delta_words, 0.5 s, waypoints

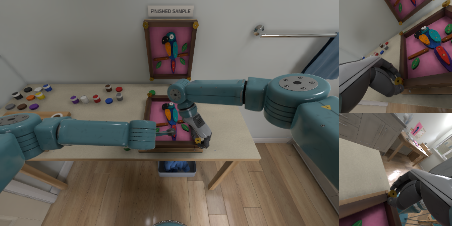R 114 490 286, 0 100 0, 64 0 -76, 18, tips 15 30 124, 24 63 126, 6 62 124. L -107 489 286, 0 100 0, 51 0 -86, 20, tips 15 -29 124, 24 -64 126, 6 -64 125. Base. Head 0 49. Camera 554, 0 75 66, 100 0 0

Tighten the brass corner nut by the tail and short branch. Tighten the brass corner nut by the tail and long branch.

R right 0 cw 26 close 15t502512497i499491497m500496499 L right 0 cw 26 close 18t501487497i499508498m500506498 B500500500 E500500
